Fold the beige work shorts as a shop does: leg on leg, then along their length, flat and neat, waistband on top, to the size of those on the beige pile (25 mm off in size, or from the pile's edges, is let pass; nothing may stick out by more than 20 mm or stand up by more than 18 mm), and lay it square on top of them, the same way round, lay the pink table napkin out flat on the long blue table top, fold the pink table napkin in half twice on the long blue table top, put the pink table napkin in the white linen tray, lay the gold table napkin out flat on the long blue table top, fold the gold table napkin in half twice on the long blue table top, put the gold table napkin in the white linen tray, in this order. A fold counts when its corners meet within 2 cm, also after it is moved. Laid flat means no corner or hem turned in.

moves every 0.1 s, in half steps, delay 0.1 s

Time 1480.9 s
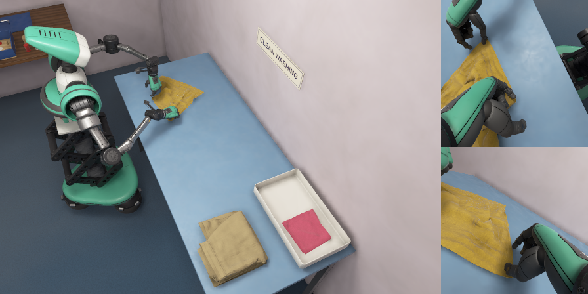C551 R433874619513593535578469554020t515522624i515571625m506543574r490540566l478539559e362849518 L391861662455582534452445569032t515486624i515420626m506457575r490460566l479461560e335809710

L519518483500520500500
L515518487500516500500
L511514489500512498500
L508510493500508498500
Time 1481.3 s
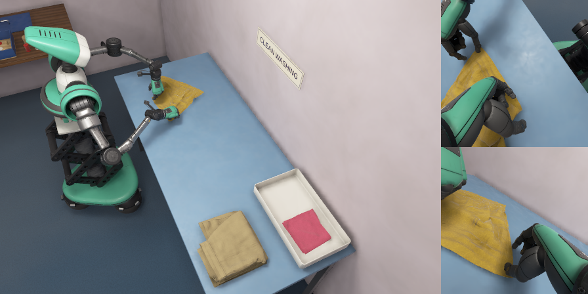C551 R433874619513593535578469554020t515522624i515571625m506543574r490540566l478539559e362849518 L396865658461582541465445576032t515486624i515420626m506457575r490460566l479461560e339810704

hold
Rt499498501 L502502500500502500500
hold
hold
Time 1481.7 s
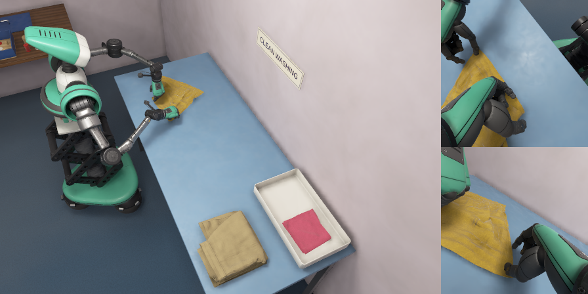C551 R433874619513593535578469554020t515522624i515571625m506543574r490540566l478539559e362849518 L397866657463583543467445577032t515486624i515420626m506457575r490460566l479461560e340811703

hold
L498502502500502500500
L498506504
L498508506500504500500
L496510506500506500500
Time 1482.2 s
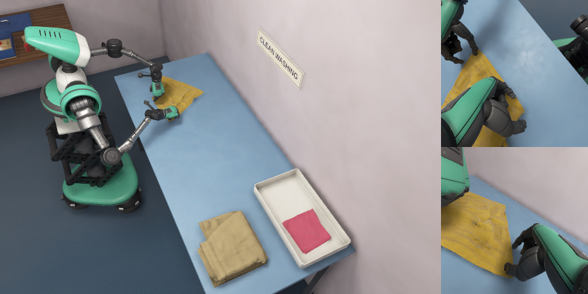C551 R433874619513593535578469554020t515522625i515571625m506543574r490540566l478539559e362848518 L397867658464583543468445577032t515486624i515420626m506457575r490460566l479461560e340811703

L496510506500508500500
Rt499497500 L497510508500508502500
L497508508500508502500
L497508508500508500500e496496506
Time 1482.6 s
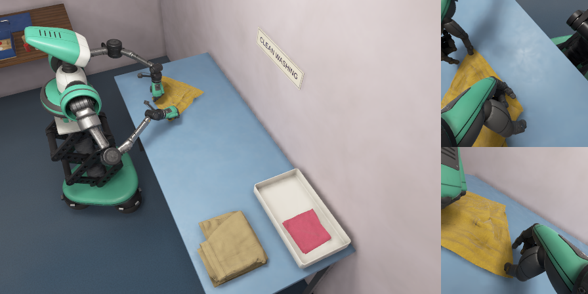C551 R433874619513593535578469554020t515522625i515571625m506543574r490540566l478539559e362848518 L396869659466583545472445579032t515486624i515420626m506457575r490460566l479461560e339812703

L497506510500508500500
L497504512500508500500
L497504512500510500500
L495504512500510500500
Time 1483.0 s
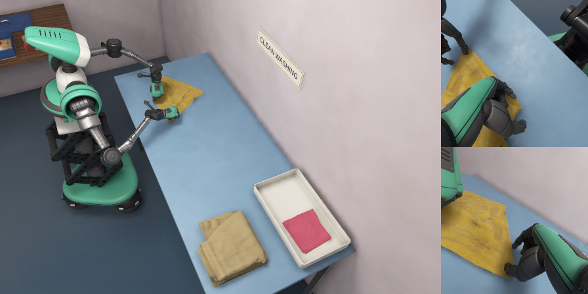C551 R433874619513593535578469554020t515522624i515571625m506543574r490540566l478539559e362849518 L395870661468582547477445580032t515486624i515420626m506457575r490460566l479461560e339812704

Rt499498500 L497502512500510500500
L497502512500508500500
L499500512500506500500
L499500512
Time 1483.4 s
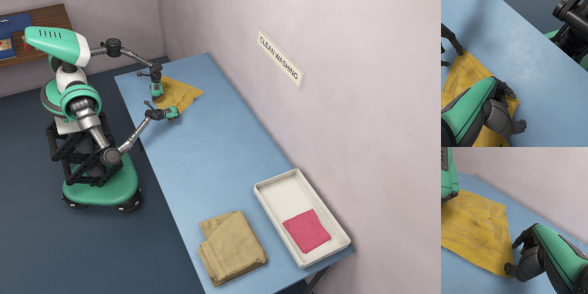C551 R433874619513593535578469554020t515522624i515571625m506543574r490540566l478539559e362849518 L395871664472582549483445582032t515486624i515420626m506457575r490460566l479461560e337812706

L501500514
L503500514
L503500514
L503498514
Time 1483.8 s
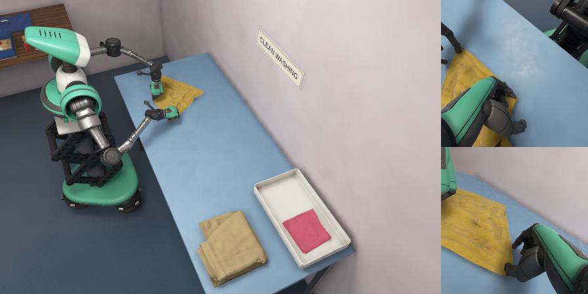C551 R433874619513593535578469554020t515522624i515571625m506543574r490540566l478539559e362849518 L395871667472582549484445582032t515486624i515420626m506457575r490460566l479461560e337812707

L505498512
L505496512
L505496512
L505496512
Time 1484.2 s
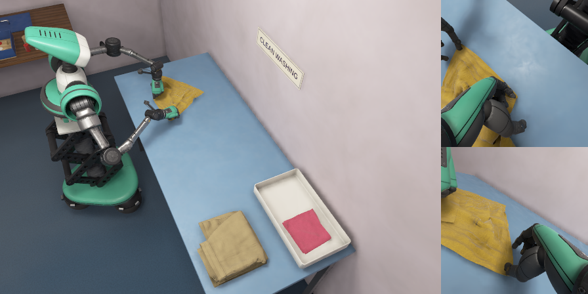C551 R433874619513593535578469554020t515522624i515571625m506543574r490540566l478539559e362849518 L396871669472582549484445582032t515486624i515420626m506457575r490460566l479461560e336812707

L505496508
L504496506
hold
L502498502
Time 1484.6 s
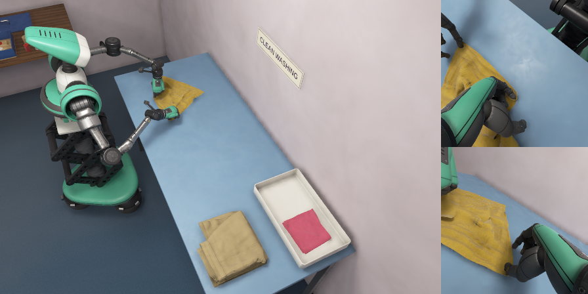C551 R433874619513593535578469554020t515522624i515571625m506543574r490540566l478539559e362849518 L396870671472582549484445582032t515486624i515420626m506457575r490460566l479461560e336811707

hold
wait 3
L500500502
L500502504
L501502508
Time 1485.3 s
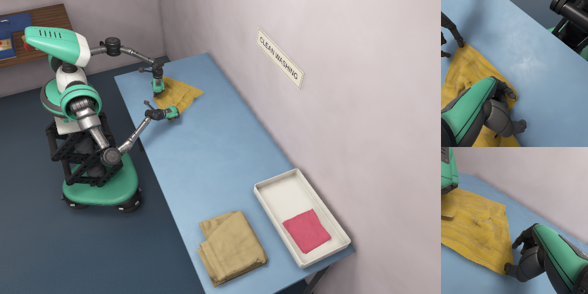C551 R433874619513593535578469554020t515522624i515571625m506543574r490540566l478539559e362849518 L397870672472582549484445582032t515486624i515420626m506457575r490460566l479461560e336811707

L501502508
L503500510
L503500510500502500500
L501500510
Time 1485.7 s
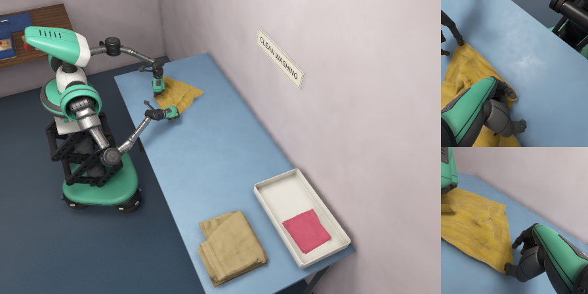C551 R433874619513593535578469554020t515522624i515571625m506543574r490540566l478539559e362849518 L397871673472582549484445582032t515486624i515420626m506457575r490460566l479461560e336811708

L501500510
L499500510
L499500510
L499500510
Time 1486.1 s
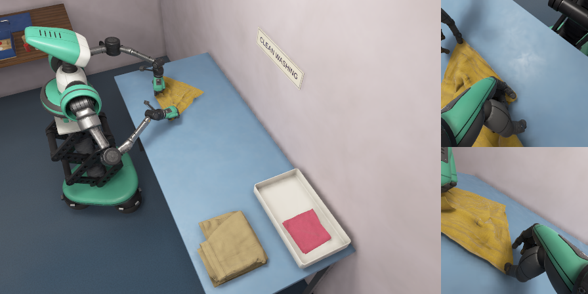C551 R433874619513593535578469554020t515522624i515571625m506543574r490540566l478539559e362849518 L397871675473583550485445582032t515486624i515420626m506457575r490460566l479461560e335811708

L499500510
L499500508
L499500508
L499500508
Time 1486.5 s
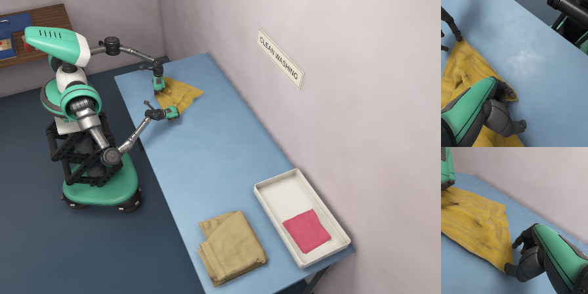C551 R433874619513593535578469554020t515522624i515571625m506543574r490540566l478539559e362849518 L397871677473583549484445582032t515486624i515420626m506457575r490460566l479461560e335811709

L497500508
L497500508i500501499
L498500506
L498500504
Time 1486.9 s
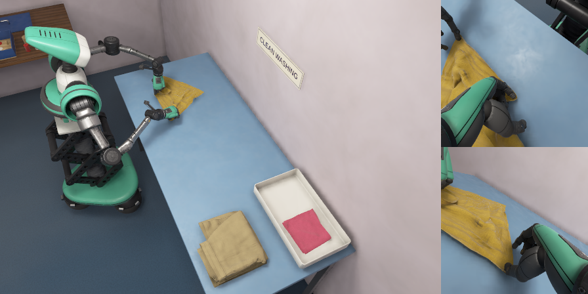C551 R433874619513593535578469554020t515522624i515571625m506543574r490540566l478539559e362849518 L396871679473583549485446582032t515486624i515420626m506457575r490460566l479461560e334811710

hold
hold
hold
L502500500i500500501
L504500498
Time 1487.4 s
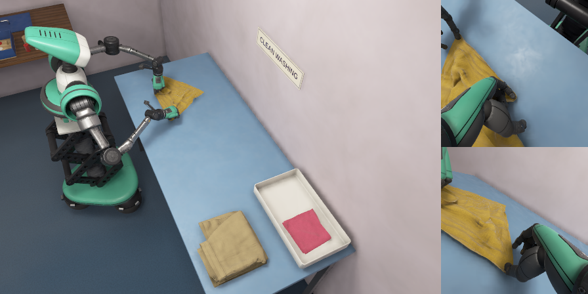C551 R433874619513593535578469554020t515522624i515571625m506543574r490540566l478539559e362849518 L396871680473583550485445582032t515486624i515421625m506457575r490460566l479461560e333811711

L506500498
L508500497
L510500501
L512500503
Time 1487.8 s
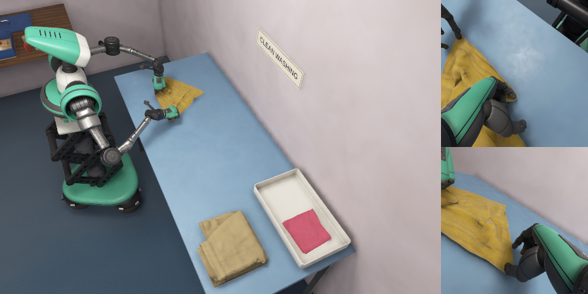C551 R433874619513593535578469554020t515522624i515571625m506543574r490540566l478539559e362849518 L398871679473582550485445582032t515486624i515421626m506457575r490460566l479461560e334811710

L512500505
L512498505
Rt499499501 L512498507
L510498507
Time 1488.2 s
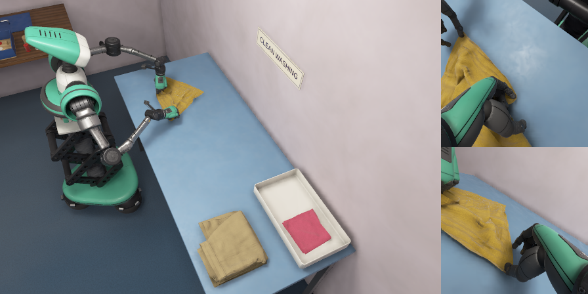C551 R433874619513593535578469554020t515522624i515571625m506543574r490540566l478539559e362849518 L400871680473583549485445582032t515486624i515421626m506457575r490460566l479461560e336811708

L510500507
Rt499498500 L509500509
L507498512e502492500
L503498512e500490502
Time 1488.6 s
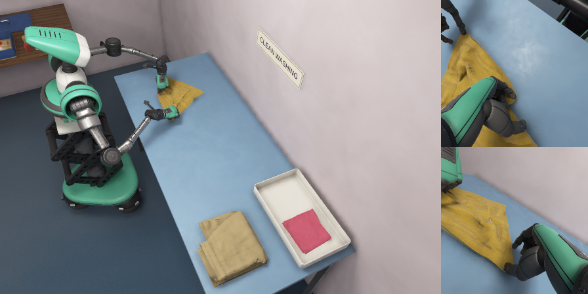C551 R433874619513593535578469554020t515523625i515571625m506543574r490540566l478539559e362849518 L402871682473583549485446582032t515486624i515421626m506457575r490460566l479461560e337811707

L501498512
L499498510
L499498508
L498498506
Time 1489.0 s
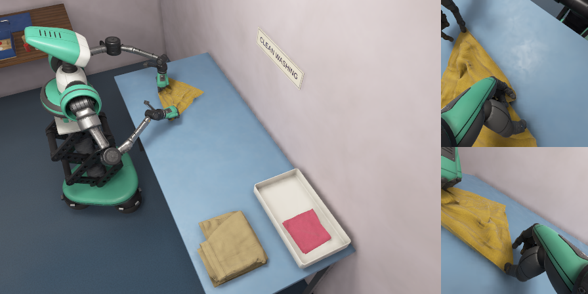C551 R433874619513593535578469554020t515522625i515571625m506543574r490540566l478539559e362849518 L402870684473583549484445582032t515486624i515421626m506457575r490460566l479461560e337810707

hold
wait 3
Rt499498500 L502500498
L504500496
L506500496
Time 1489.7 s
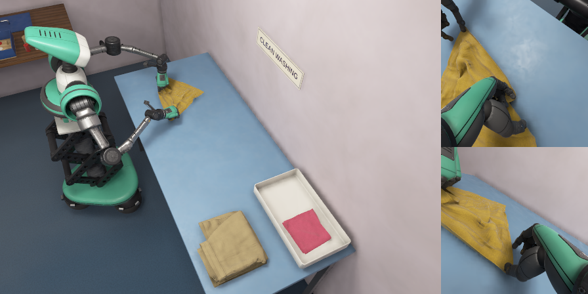C551 R433874619513593535578469554020t515522625i515571625m506543574r490540566l478539559e362849518 L402870685473583550484445582032t515486624i515421626m506457575r490460566l479461560e336810707

L508500495
L508500495500498500500
L508500495
L506500496
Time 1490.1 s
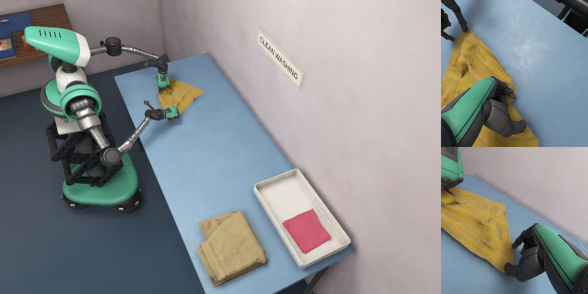C551 R433874619513593535578469554020t515522624i515571625m506543574r490540566l478539559e362849518 L404870684473582549484445582032t515486624i515421626m506457575r490460566l479461560e338810706

L504500496
L504500498
hold
hold
